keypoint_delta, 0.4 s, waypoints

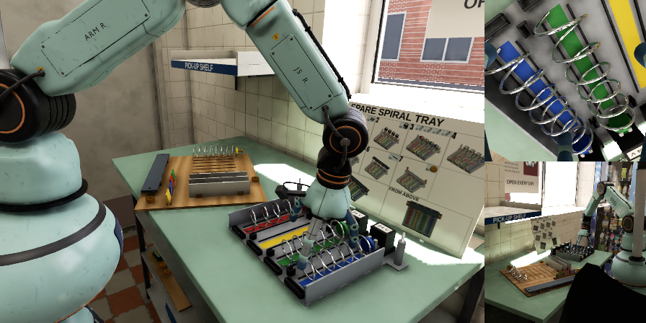R 155 383 547, -8 98 16, 52 -9 85, 142, tips 0 -79 147, 69 40 146, -68 39 147. Base. Camera 451, 0 35 94, 100 0 0

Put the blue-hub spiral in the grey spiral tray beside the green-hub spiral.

R500503501505499507495501491t500506500i500500500m509495500 B500500500
